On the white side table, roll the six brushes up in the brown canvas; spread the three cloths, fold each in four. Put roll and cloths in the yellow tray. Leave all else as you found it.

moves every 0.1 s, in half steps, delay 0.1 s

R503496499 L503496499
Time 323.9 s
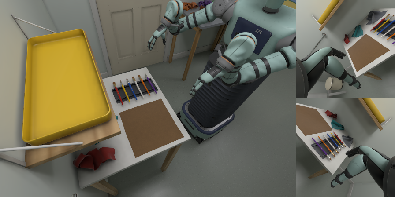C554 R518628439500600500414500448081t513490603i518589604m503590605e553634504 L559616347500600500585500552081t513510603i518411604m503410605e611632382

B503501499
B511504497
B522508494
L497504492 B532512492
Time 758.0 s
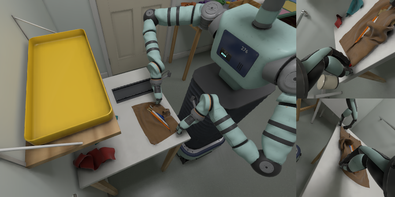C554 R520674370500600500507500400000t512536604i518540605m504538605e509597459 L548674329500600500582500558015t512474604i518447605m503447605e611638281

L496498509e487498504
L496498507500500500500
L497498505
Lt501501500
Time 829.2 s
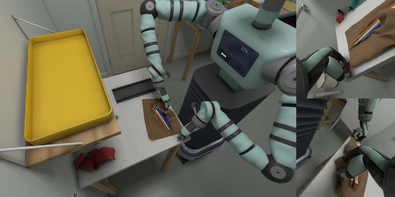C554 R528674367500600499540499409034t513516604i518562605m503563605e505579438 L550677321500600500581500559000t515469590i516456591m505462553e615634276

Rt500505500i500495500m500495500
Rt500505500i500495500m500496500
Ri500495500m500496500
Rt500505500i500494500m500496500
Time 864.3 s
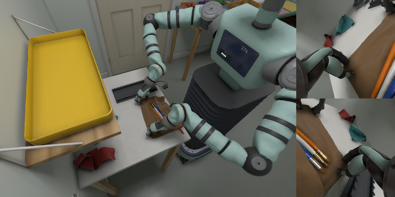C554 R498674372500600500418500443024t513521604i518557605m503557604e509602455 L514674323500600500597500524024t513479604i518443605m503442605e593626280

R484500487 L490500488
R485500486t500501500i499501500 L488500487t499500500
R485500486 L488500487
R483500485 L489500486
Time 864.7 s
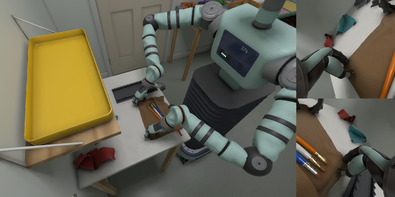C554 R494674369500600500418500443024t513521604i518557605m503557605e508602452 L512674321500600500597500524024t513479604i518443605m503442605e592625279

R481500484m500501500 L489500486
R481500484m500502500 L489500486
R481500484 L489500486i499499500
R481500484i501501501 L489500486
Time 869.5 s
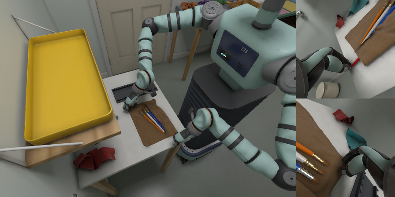C554 R483674360500600500418500443016t513527603i518555604m504557604e507601442 L541674313500600500587500549000t512464605i518456605m503459606e614626270

Rt500503500i500498500m500499500 L491496518t501494498i499505499m500502499
Rt500497502i500502501 L493498519t501491497i499506498m501502498
Rt499496502 L494498517t501492497
Rt499496501m500500501 L495496515t501493498i500505498
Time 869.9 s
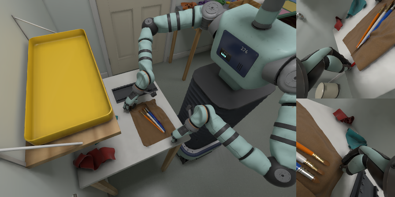C554 R483674360500600500418500443009t514532603i518552604m504555604e507601442 L539674317500600500587500549000t512464605i517457606m504459605e611628272

Ri500502501 L494496513t501491497i500506498m500502499
Rt500497501 L496498509t501490496i499507497m500503499
Ri500502501 Lt501491496
Rt500498501 Lt501492497i499506498m500502499
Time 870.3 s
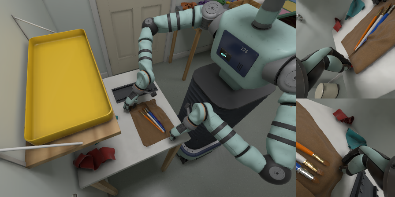C554 R483674360500600500418500443012t513529604i518553604m504555604e507601442 L538674319500600500587500549000t512463604i518457606m504459605e608630274

Lt502491496i500507497m500503498
Lt502490496i500508497
Lm500503499
Lt502489496m500504499
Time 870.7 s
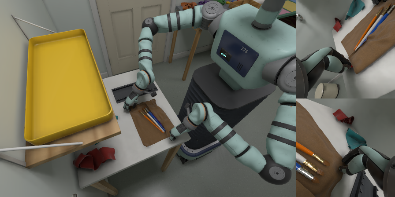C554 R483674360500600500418500443013t513528604i518553605m504555605e507601442 L538674319500600500587500549000t512463604i518457605m504459604e608630274

hold
L500498504
L498498508
L497496510
L496496512
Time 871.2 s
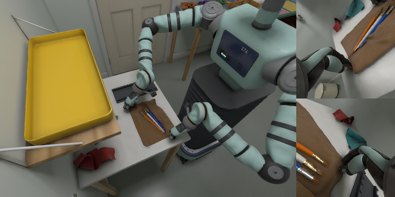C554 R483674360500600500418500443013t513528604i518553605m504555605e507601442 L537674320500600500587500549000t512462604i519457606m503460605e608630275

L494496513e485500508
L493498514e483500507
L495498515
L495498515
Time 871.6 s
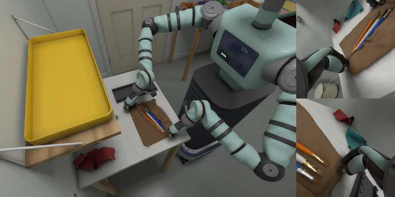C554 R483674360500600500418500443013t513528604i518553605m504555605e507601442 L536674323500600500587500549000t512462604i519457606m503460605e605631276

L494496513
L496496512
L497498510
L499498506
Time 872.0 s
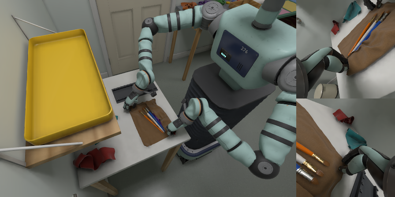C554 R483674360500600500418500443013t513528604i518553605m504555605e507601442 L535674325500600500587500549000t512462604i519457606m503460605e603632279

L500496504
hold
hold
L500498500
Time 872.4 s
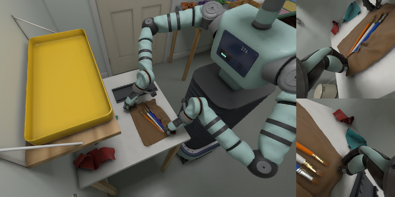C554 R483674360500600500418500443013t513528604i518553605m504555605e507601442 L534674326500600500587500549000t512462604i519457606m503460605e603633279

hold
hold
hold
L506496492
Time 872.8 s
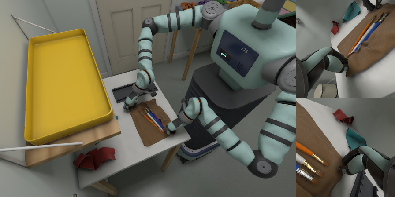C554 R483674360500600500418500443013t513528604i518553605m504555605e507601442 L534674326500600500587500549000t512462604i519457606m503460605e602633279

L512496481
L516496472
L515496470
L513496473
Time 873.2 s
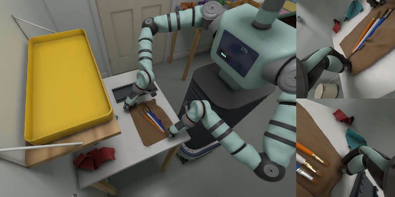C554 R483674360500600500418500443013t513528604i518553605m504555605e507601442 L537673321500600500587500549000t512462604i519457606m503460605e606631276

L512496481
L507496490500502500500
L504496496500504500500t501493498i499505498m501501499
L505496498500508500500
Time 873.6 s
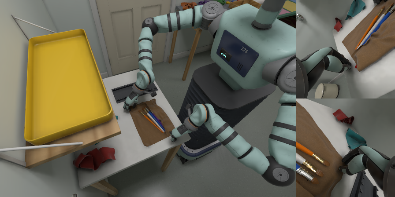C554 R483674360500600500418500443013t513528604i518553605m504555605e507601442 L538673317500600500588500548000t512462604i519457606m503460605e610629273

L504496500498512499500t501496498i499504498m500500499
L504498500500514500500t501498499i499502499e502482487
L504498500500518500500t500498499
L504496500500522500500t500497499i499503499m500501500
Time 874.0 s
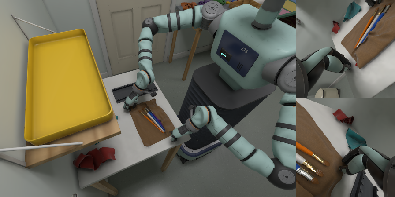C554 R483674360500600500418500443013t513528604i518553605m504555605e507601442 L539673317500600500592500539000t512463604i518456605m503459605e611626271

L504496500500524500500
L504496500500526500500i500503499
L504496500500528500500
L506496501502530501500
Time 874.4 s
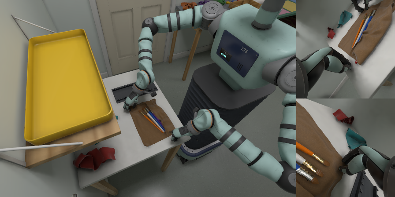C554 R483674360500600500418500443013t513528604i518553605m504555605e507601442 L540673317500600499598500521000t512464604i518456606m503459605e613622267

L506496501502532501500
L504496502500532500500
L504496502500534500500
L506498501500536500500
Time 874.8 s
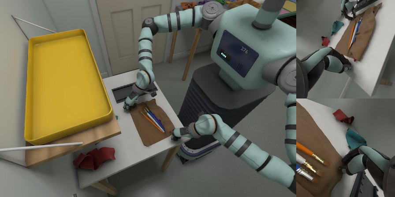C554 R483674360500600500418500443013t513528604i518553605m504555605e507601442 L541673317500600500600500496000t512464604i518456606m503459605e616616264

L506498501500536500500
L506496501501534498500
L504496502501534498500e492462489
L504498502500536500500
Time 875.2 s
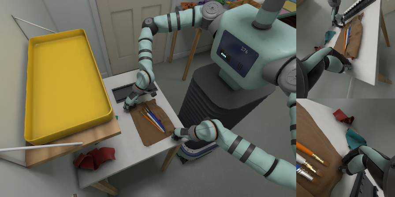C554 R483674360500600500418500443013t513528604i518553605m504555605e507601442 L542673317500600500595500469000t512464604i518456606m503459605e617610261

L506498501500534500500
L505496503501534498500
L504496502500534500500
L504496502500530500500
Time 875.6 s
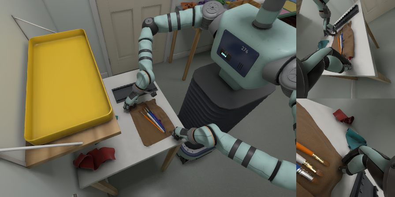C554 R483674360500600500418500443014t513528604i518553605m504555605e507601442 L543672317500600500584500445000t512464604i518456606m503459605e614602260

L504496502500528500500
L503496504500528500500
L503496504500524500500
L504498502501522498500
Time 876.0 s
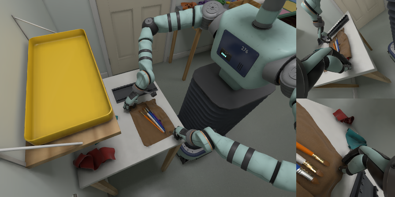C554 R483674360500600500418500443014t513528604i518553605m504555605e507601442 L543672317500600500570500428000t512464604i518456606m503459605e611597259

L504498502501520498500
L503496504500516500500
L503496504500514500500
L502498501500510500500
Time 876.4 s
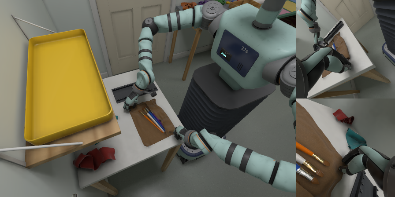C554 R483674360500600500418500443014t513528604i518553605m504555605e507601442 L544672317500600500559500419000t512464604i518456606m503459605e609596260

hold
L500500504500502500500
L498502508
L497504510
